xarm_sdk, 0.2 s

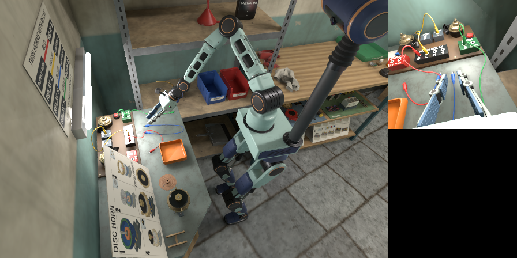R 547 -250 61, 70 6 -71, 11 -99 2, 30. Base. Camera 532 658 1017, -17 -63 -76, -98 22 4
arm.set_servo_cartesian([546.7, -250.4, 61.2, 178.5, -44.4, 7.2])
arm.set_gripper_position(184)
base.move(0.0, 0.0, 0.0)

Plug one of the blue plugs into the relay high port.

arm.set_servo_cartesian([546.7, -250.4, 55.2, 179.1, -44.3, 6.2])
